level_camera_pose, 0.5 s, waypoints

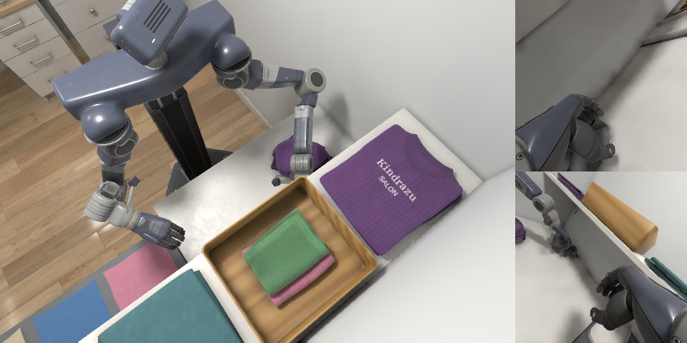R -265 997 188, 32 94 -11, 89 -34 -31, 30, tips 15 24 124, 21 69 126, 4 69 125, -13 70 122, -27 72 109. L 174 1183 277, 6 98 -21, -22 22 95, 56, tips 15 -11 125, 21 -82 126, 4 -83 125, -13 -83 121, -28 -85 109. Base. Camera 1286, 0 93 37, 100 0 0
R434749297532594489589466469030t500500500i500500500m500500500r500500500l500500500 L543796319506598479478522595056t500500500i500500500m500500500r500500500l500500500 B500500500

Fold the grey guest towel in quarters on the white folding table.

Rr500501500 L565799315499599486516514598057m500501500r500501500
